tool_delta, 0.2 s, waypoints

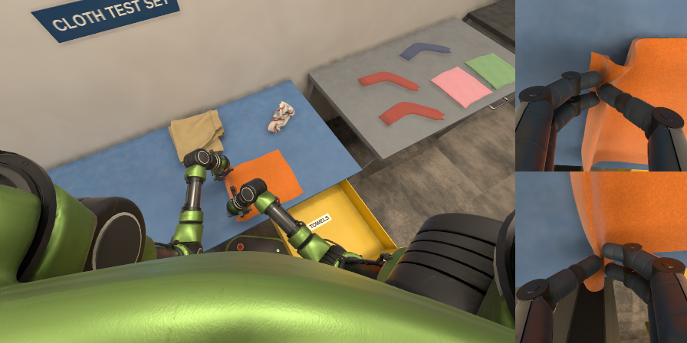R -77 869 187, 0 100 0, 91 0 41, 1, tips 0 -8 141, 12 9 144, -12 10 144. L -163 868 365, -1 100 0, 89 1 45, 0, tips 0 6 140, 12 -9 144, -12 -8 144. Base. Head 5 66. Camera 1740, 0 91 41, 100 0 0

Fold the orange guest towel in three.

R501518491500500500499t500520489i500483492m500483492 L500518492500500500500t500482489i500518491m500517492 B500500500 E500500
